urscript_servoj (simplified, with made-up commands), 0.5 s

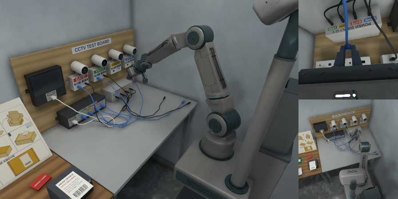R joints 18 26 11 102 -50 8 48, 710 -119 180, 71 -16 -69, 21 98 0, 14. Torso joints 422. Base. Camera -84 785 717, 49 -71 -51, -81 -59 3
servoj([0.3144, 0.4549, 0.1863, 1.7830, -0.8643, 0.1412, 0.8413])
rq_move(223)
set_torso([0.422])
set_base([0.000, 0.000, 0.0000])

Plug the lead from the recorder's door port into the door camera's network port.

servoj([0.6050, 0.6510, 0.6354, 1.5455, -0.8177, 0.2181, 0.4603])
rq_move(255)
set_base([0.000, 0.000, -0.0001])
